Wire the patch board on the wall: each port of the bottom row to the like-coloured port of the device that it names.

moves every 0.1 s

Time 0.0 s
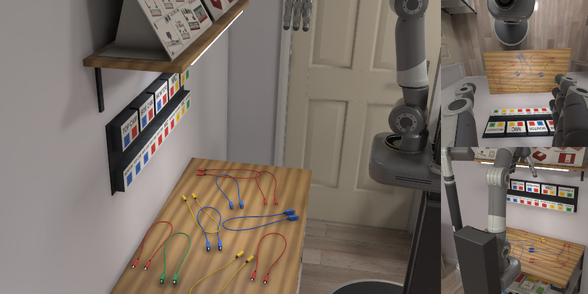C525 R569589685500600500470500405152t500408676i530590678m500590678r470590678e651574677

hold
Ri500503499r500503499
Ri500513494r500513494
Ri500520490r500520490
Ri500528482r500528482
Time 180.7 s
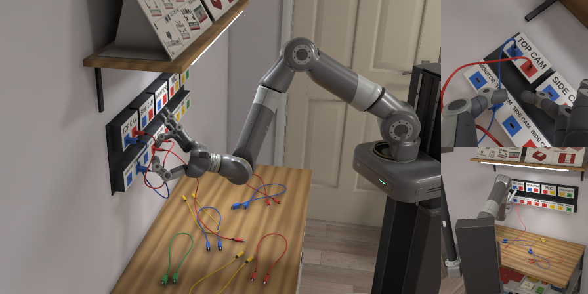C525 R453675611404473489512428568024t500475657i530625657m500522660r470625657e563610649

R490504481481504500500
R490504481482504500500
R491504483484504500500e490518490
R493503485486503500500
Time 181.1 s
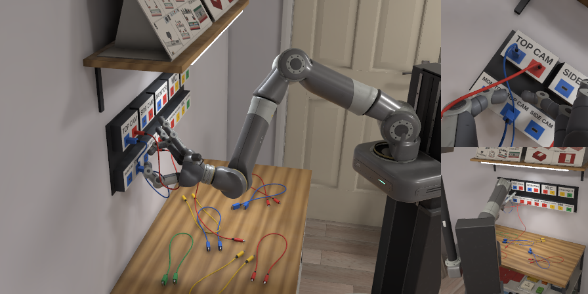C525 R448677604404472502517449584024t500475657i530625657m500522660r470625657e557619646

R496502490490502500500
R498501495495501500500
R499500498
Rt500500501
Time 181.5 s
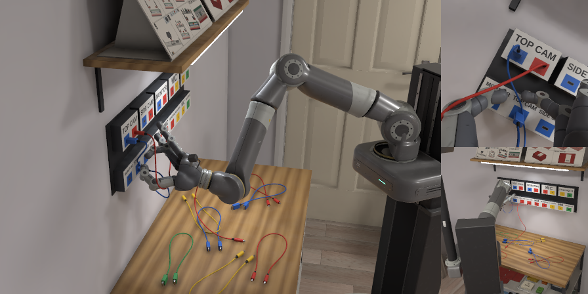C525 R447678601404472507519458589024t500475657i530625657m500522660r470625657e556622645

hold
hold
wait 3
R499500500
R497499501
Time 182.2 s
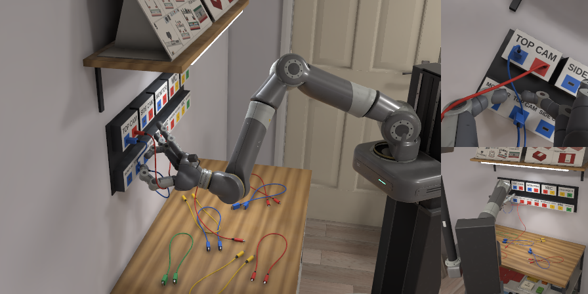C525 R447678601404472507519457588024t500475658i530625657m500522660r470625657e556622645

R494499501
R491498502
R489498503
R490497503t500501499
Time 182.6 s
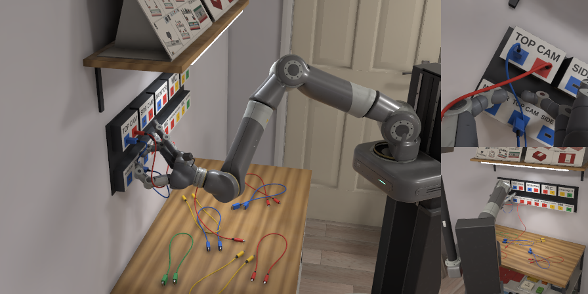C525 R443677602404472507519457588024t500475658i530625657m500522660r470625657e556623644

R493499502t500500499
R496499501
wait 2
R500500500
hold
Rt500504500m500496500
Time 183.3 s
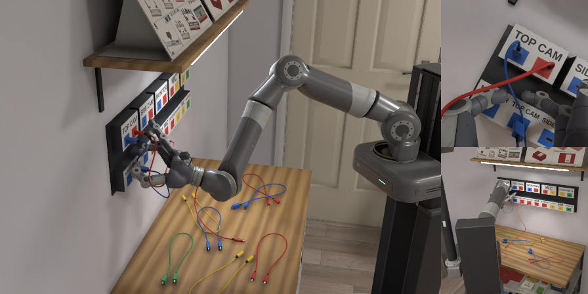C525 R441676602404472507519457588024t500475657i530625657m500522660r470625657e556623644

Rm500495500
Rt500504500
Rt500504500m500495500
Rm500495500
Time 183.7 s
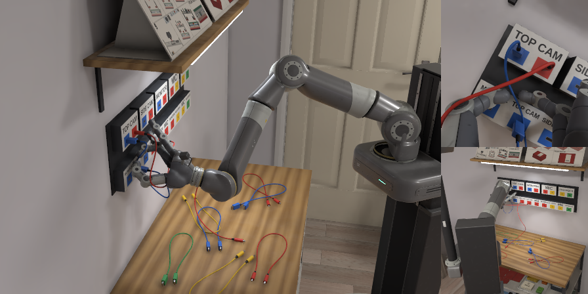C525 R441676602404472507519457588014t500480658i530625657m500517660r470625657e556623644

Rt500503500m500495500
Rt500503500m500495500
Rt500504500m500495500
Rt500504500m500495500
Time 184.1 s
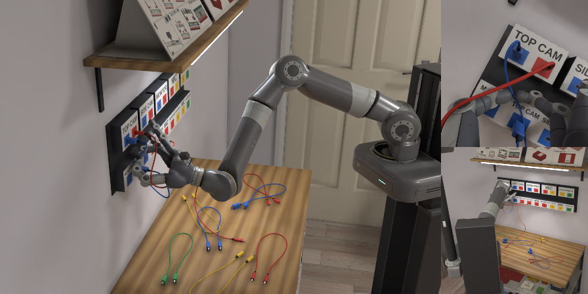C525 R441676602404472507519457588005t500483658i530625657m500511660r470625657e556623644

Rt500504500m500495500
Rt500504500m500495500
Rt500505500m500494500
Rt500505499m500494499
Rt500501498m500497498
Rt500505497i500498502m500492495r500497503
Rt500508495i500494505m500487492r500493506
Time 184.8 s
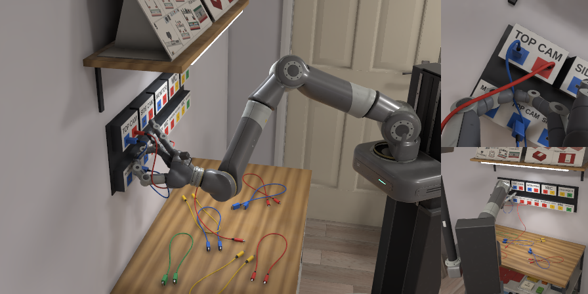C525 R441676602404472507519457588000t500485659i530625657m500508661r470625657e556623644

Rt500510494i500491508m500484490r500493506
Ri500491507r500493506
Ri500492506m500487492r500492506
Ri500492506r500492506
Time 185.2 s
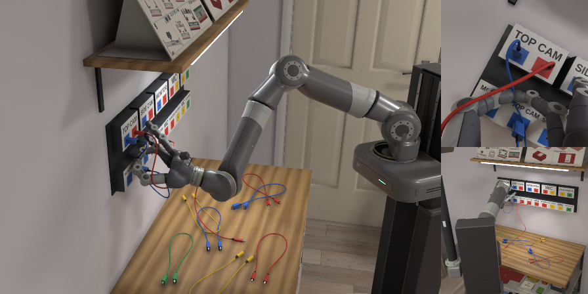C525 R441676602404472507519457588000t500487658i530615665m500505660r470617664e556623644

Ri500492505r500492506
Ri500492505r500492505
hold
Ri500493504r500497502
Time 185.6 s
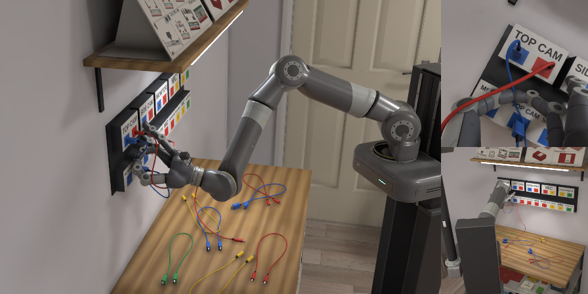C525 R441676602404472507519457588000t500487658i530606671m500505660r470606671e556623644

R500499500i500494503r500496502
R501499501i500494503r500495502
R502498502i500496502r500497501
R503496505i500496502r500496502
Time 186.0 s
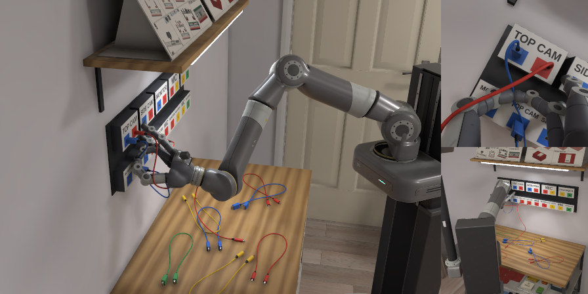C525 R441676603404472507519457588000t500487658i530599674m500505660r470601673e556622644

R504495507r500494503
R506494509i500497501r500494503
R506494509
R506494509i500498501r500497501
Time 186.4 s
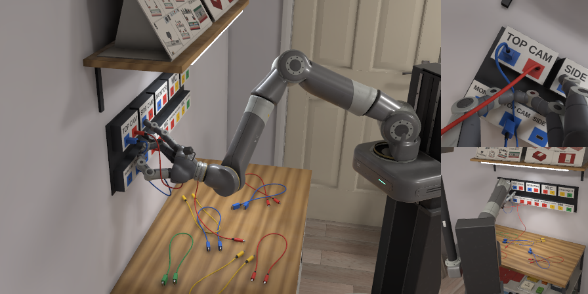C525 R444674606404472507519457588000t500487658i530595676m500505660r470596676e558619647

R506494509i500499500
R506494508
R507494506
R507494506
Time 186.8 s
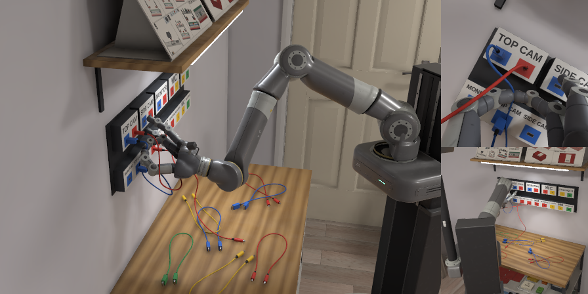C525 R446672610404473507519457588000t500487658i530594676m500505660r470594677e559616649

R508494506
R507497507
R506497506
R504498504
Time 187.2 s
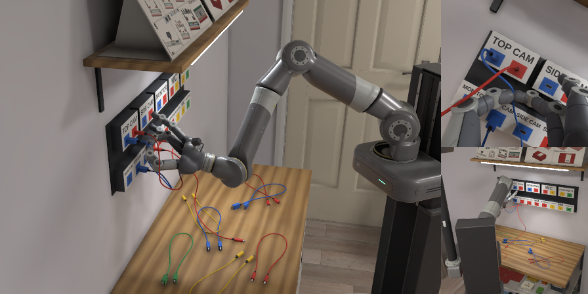C525 R449670612404472507519457588000t500487658i530594676m500505660r470594677e561613651

R502499503
hold
hold
hold
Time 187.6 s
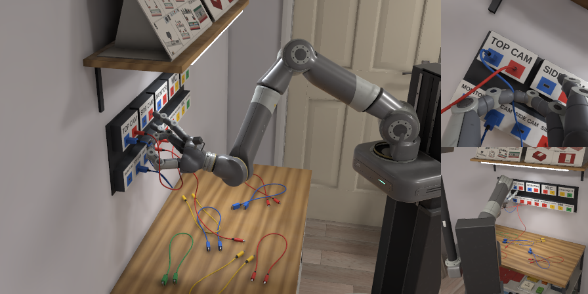C525 R450669613404472507519457588000t500487658i530594676m500505660r470594677e562612652

hold
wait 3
Rr500501500
Rt500504497i500508496m500494495r500508496
Rt500495500i500517491m500507499r500517491
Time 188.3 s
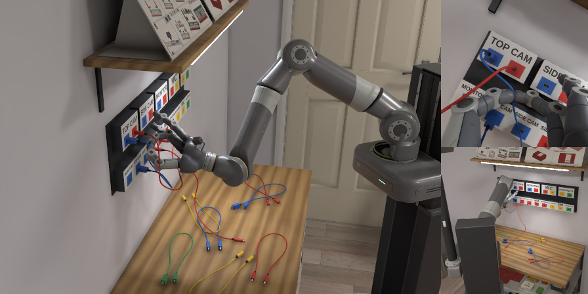C525 R450669613404472507519457588000t500487658i530598675m500506660r470598675e562612652

Rt500488501i500523486m500516500r500523486
Rt500488501m500517501r500520486
Rt500489500i500514490m500514501r500515489
Rt500495500i500509493m500506501r500509492
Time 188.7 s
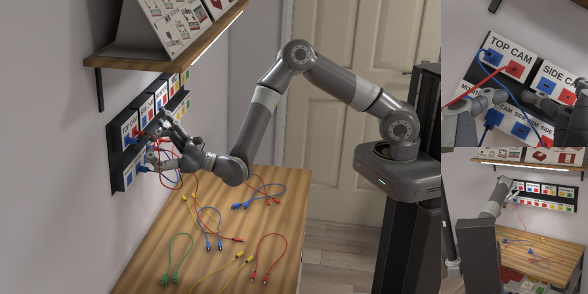C525 R450669613404472507519457588024t500475658i530620661m500523660r470622660e562612652

Rt500499500i500507495m500501500
hold
Rt500501500
R501500500r500503497
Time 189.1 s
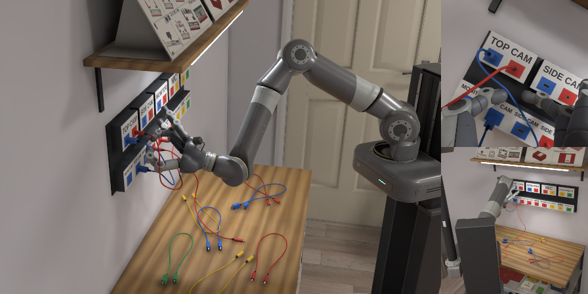C525 R450669613404472507519457588025t500475658i530625657m500523660r470619662e562612652

R502500500501500501500r500503497
R503501499503499501500r500503497
R506505498507496502500r500506495
R510508497512494504500
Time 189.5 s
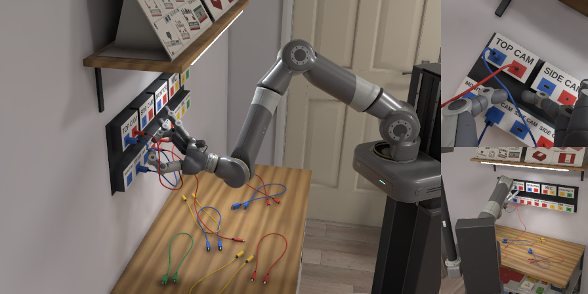C525 R452671612405470501517451585024t500475658i530625657m500523660r470620662e562613652

R512511496515493506500
R513511495517492508500
R513510496516492508500
R511509497513494507500
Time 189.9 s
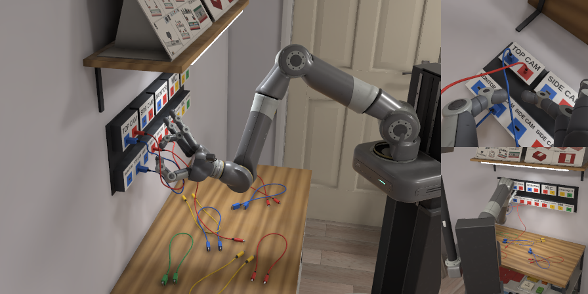C525 R458675610409461483514433573024t500475658i530625657m500523660r470624657e560616653

R507506498509496505500
R503503498504498503500
R501500499501499501500
hold
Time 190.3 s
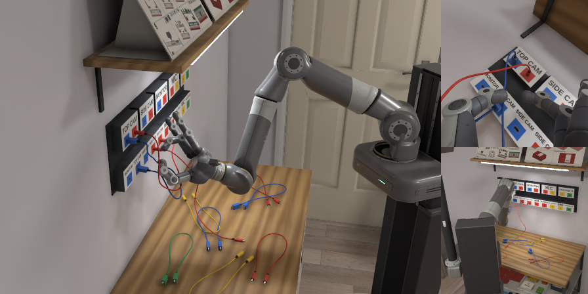C525 R459676609411459478515429569024t500475658i530625657m500523660r470624657e559618653

hold
hold
hold
hold
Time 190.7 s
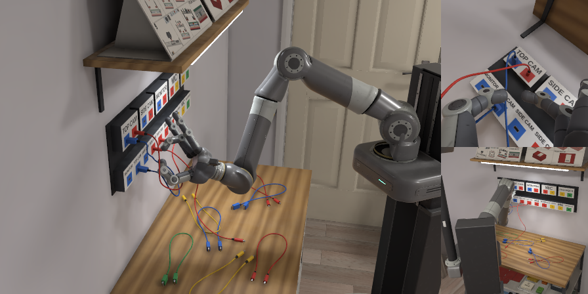C525 R459676609411459478515429569024t500475658i530625657m500523660r470624657e559618653

hold
hold
hold
hold
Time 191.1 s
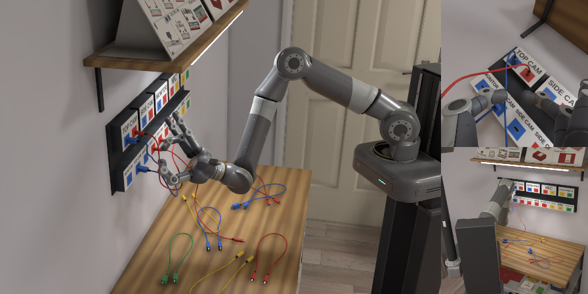C525 R459676609411459478515429569024t500475658i530625657m500523660r470624657e559618653

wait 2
R501502501501500500500
R502505504503499501500
R504510509506496501500
R506516513509494502500
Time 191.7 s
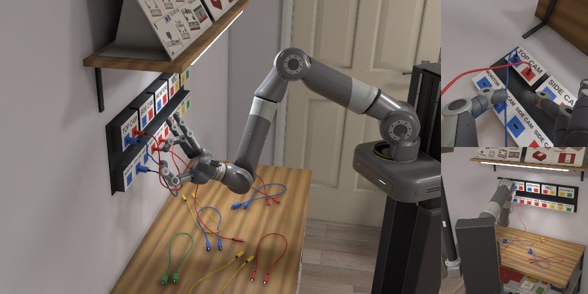C525 R460679611412460473514426566024t500475658i530625657m500523660r470624657e559618654

R507520516511494503500
R506522516512493503500
R502519510511493503500
R496517502508494503500
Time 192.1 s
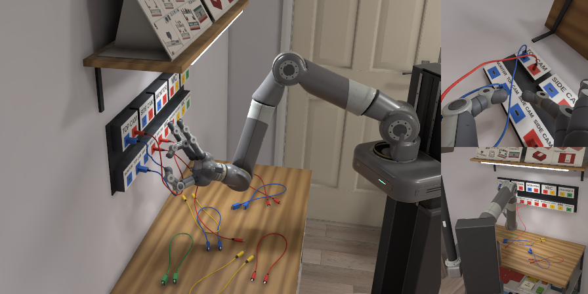C525 R462687617417462458511417554024t500475658i530625657m500523660r470624657e557623656

R489513493505495502500
R484509489503497501500
R484504489501498501500e494511487
R486501491
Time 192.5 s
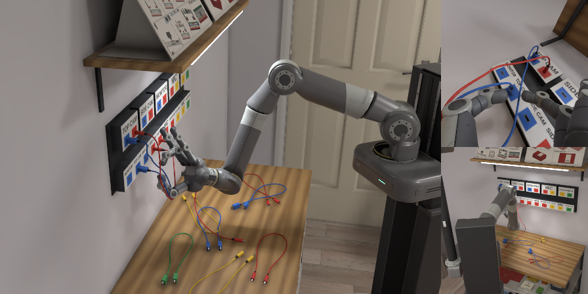C525 R457692613421462452511414550024t500475658i530625657m500523660r470624657e554629653

R488497493500500500500
R489495494
R490496495
R491496495
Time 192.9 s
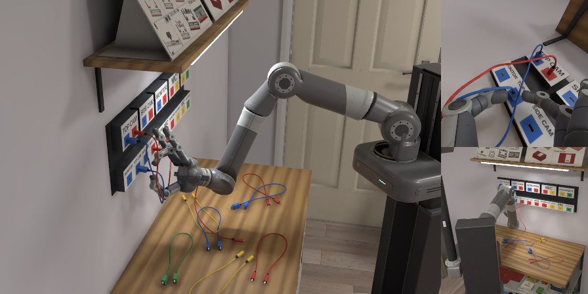C525 R452690610421462451511414550024t500475658i530625657m500523660r470624657e553630650

R493497496
R496498498
R498499499
hold
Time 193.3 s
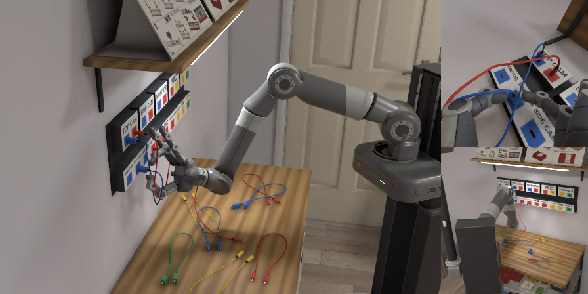C525 R449689609421462451511414550024t500475658i530625657m500523660r470624657e553630649

hold
hold
Rt500505500m500495500
hold
Rm500495500
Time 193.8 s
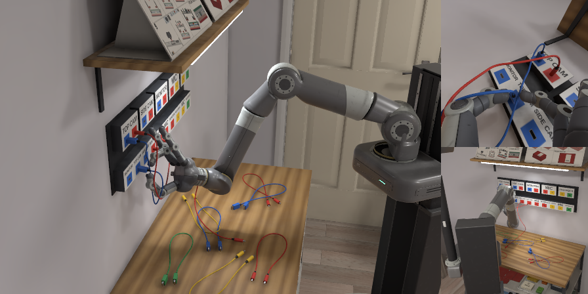C525 R449689609421462452511414550018t500478658i530625657m500520660r470624657e553630648

Rt500503500m500495500
Rt500503500m500495500
Rt500503500m500495500
Rt500504500m500495500
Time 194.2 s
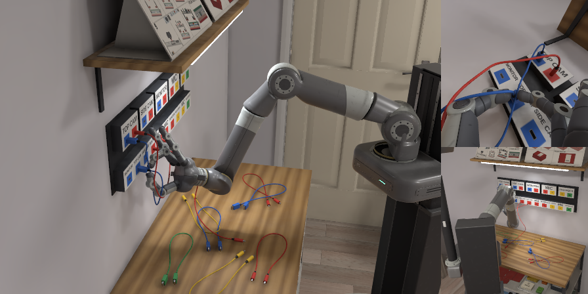C525 R449689609421462452511414550010t500481658i530625657m500515661r470624657e553630648

Rt500499500m500494500
Rm500494499
Rm500493498
Rt500505498i500498502m500494496r500499501
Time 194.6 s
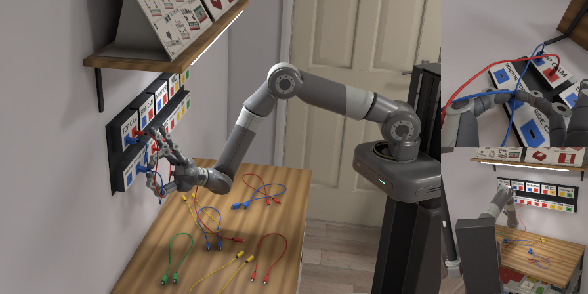C525 R449689609421462452511414550008t500480658i530625657m500512661r470624657e553630649

Ri500497503r500498502
Rr500497502
R500500500i500497502r500497502
Rm500494497
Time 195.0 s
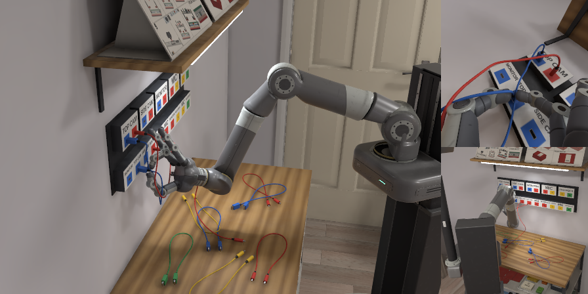C525 R449689609421462452511414550007t500482658i530621660m500512661r470621660e553630648

Rr500497503
Ri500497503m500493496r500496503
R499499501t500505498i500496503m500492496r500495504
R499498502t500506497i500495504r500498502
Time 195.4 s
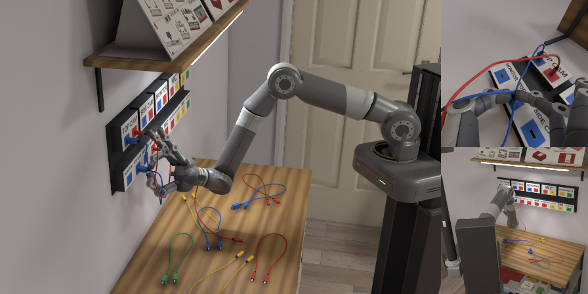C525 R449689609421462452511414550007t500482658i530618663m500512661r470617664e553630649

R498497503i500498501m500491495r500498502
R496498503t500507496i500498502m500490494r500497502
R495498503i500498502m500489494r500500499
R493499504t500507496i500497502r500501499
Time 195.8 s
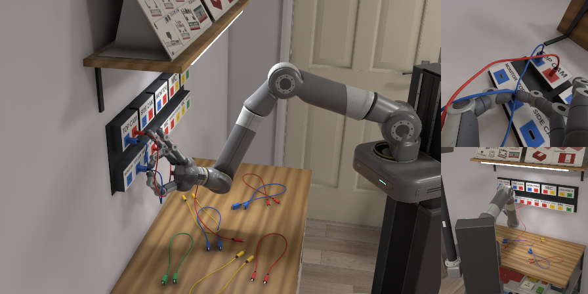C525 R449689609422462451510414550007t500482658i530615665m500512661r470615665e553630649

Rt500508496i500499500m500488493r500498501
R493500504
Rt500509496i500498501m500486492r500495503
hold
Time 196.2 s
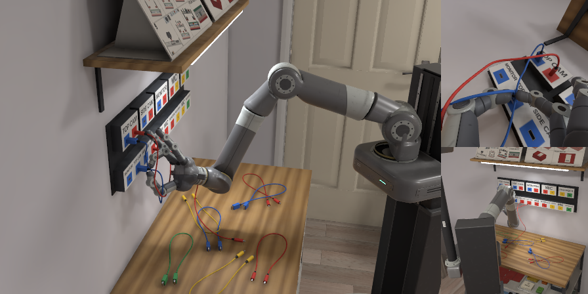C525 R449689609422462451511414550006t500482657i530613666m500512661r470612666e553630649

Ri500496503m500484491r500498502
hold
R493499503t500510495i500497502m500483490r500498502
R492499503
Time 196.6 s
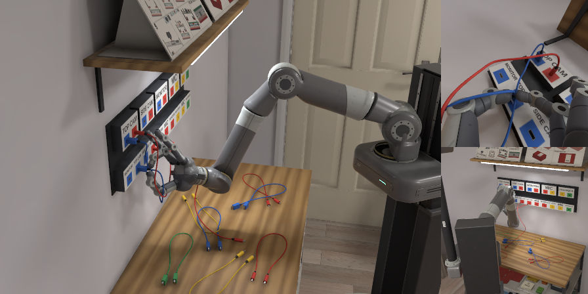C525 R449689609421462451510414550006t500483657i530609668m500512661r470610668e553630649

R491499504t500511495i500498501m500482489r500498501
hold
Rt500512495i500498501m500480488r500498501
Rt500512494i500498501m500479487r500497501
hold
R495499503t500513494i500498502m500478486r500498501
R501500501
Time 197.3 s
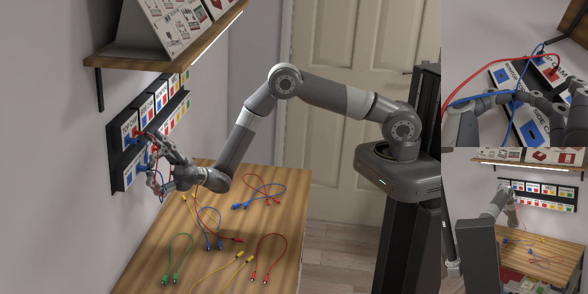C525 R449689609421462451510414550006t500483657i530607670m500512661r470606670e553630649

R503500500t500514493i500497502m500477485r500498501
R503500499t500514492m500476483r500497502
hold
Rt500515492i500498501m500474481r500498502
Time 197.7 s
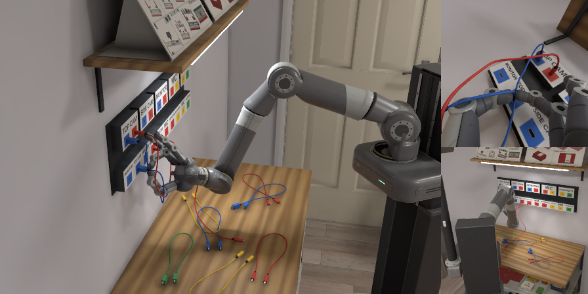C525 R449689609421462452511414550002t500485656i530604672m500511661r470604672e553630649

R501500500i500498501m500474481r500498501
Rt500515492r500498501
Ri500498501m500472480r500498501
Rm500473480
Rt500507495i500507496m500483487r500507496
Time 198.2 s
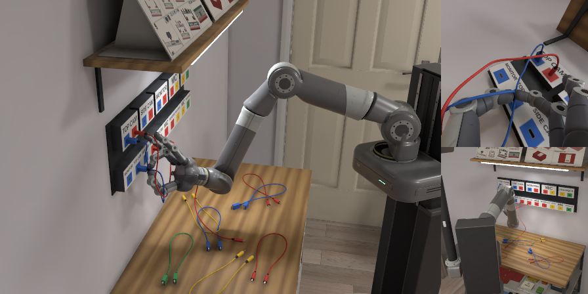C525 R450689609421462452511414550002t500486657i530601673m500511662r470601673e553630649

Rt500496499i500516490m500501495r500516490
Rt500490501i500519487m500511498r500522484
Rt500489502i500516489m500512499r500516489
Rt500490502i500510492m500512501r500510492
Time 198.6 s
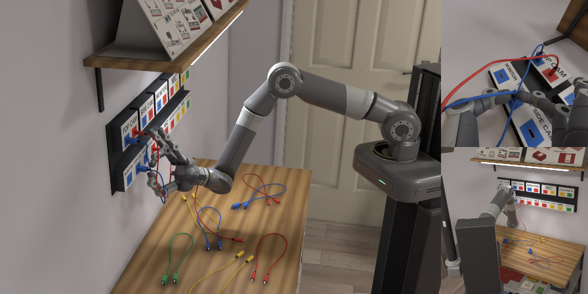C525 R450689609421462452511414550015t500480657i530619662m500518660r470620660e553630649

Rt500494501i500506495m500505500
Rm500501500
Rm500499500
hold
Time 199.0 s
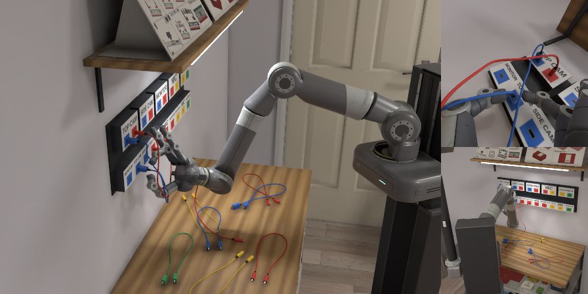C525 R450689609421462452511414550026t500474658i530625657m500523660r470625657e553630649

hold
hold
Rt500501500
R501500501t500502500
R504501503
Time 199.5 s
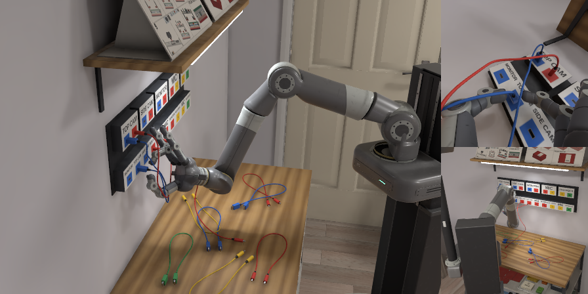C525 R450689609421462452511414550025t500474658i530625657m500523660r470625657e553630649

R508502505
R512504508
R514505509
R515503511
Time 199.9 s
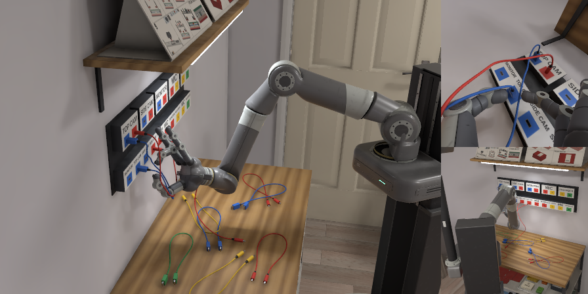C525 R455691613421462452511414550024t500475658i530625657m500523660r470625657e554629652

R517499512502500500500
R519495513503499500500e507485505
R522493513504499499500
R526492509507498499500
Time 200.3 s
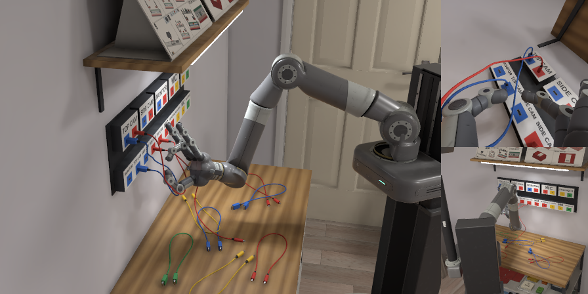C525 R463689618421465450510412547024t500475658i530625657m500523660r470625657e557623655

R532492504510496500500
R536494500512494500500
R535496496512493500500
R530498494511494500500
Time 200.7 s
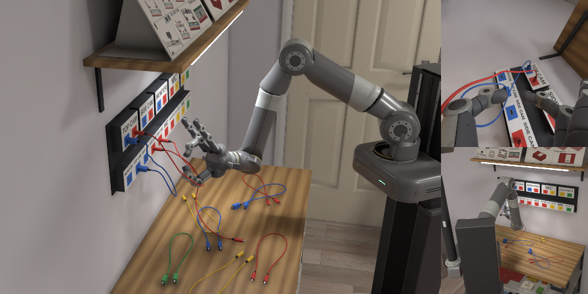C525 R478687618425475439506405532024t500475658i530625657m500523660r470625657e563611654

R520499496507496500500
R510499498503498500500
R504501498501499500500
hold
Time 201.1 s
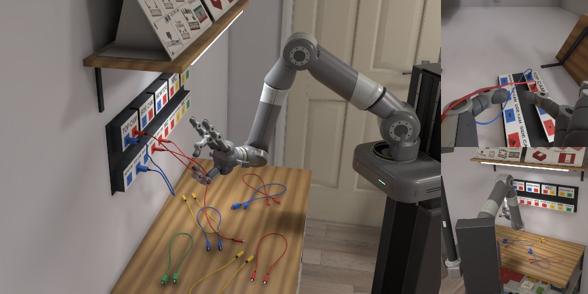C525 R484686618427479435506403524023t500476658i530625657m500523660r470625657e565608653

Rt500499500
hold
hold
hold
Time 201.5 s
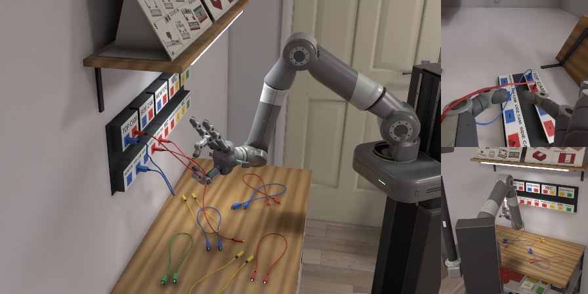C525 R484687618427479434506403524023t500476658i530625657m500523660r470625657e565608653

Rt500498500
hold
hold
R501498499
R501494499500500499500e503494495
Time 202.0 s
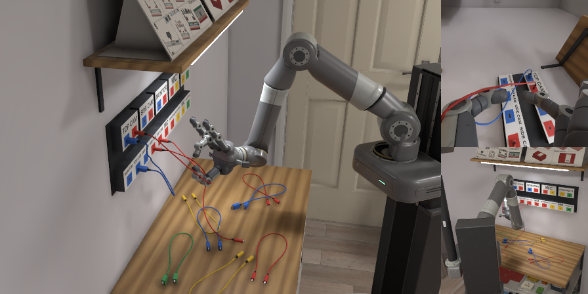C525 R484686618427479434506403524024t500475658i530625657m500523660r470625657e565607653

R500485500501500499500e508486492
R499476502502501499500e514478491
R499469504503501499500e520473491
R500466504503500499500t500501500e523472490
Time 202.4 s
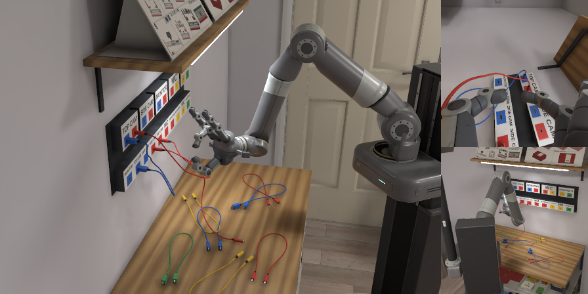C525 R484677618427482434505402521025t500474658i530625657m500523660r470625657e571599649

R499468504503500499500
R499473503503500499500
R499481502
R499490501
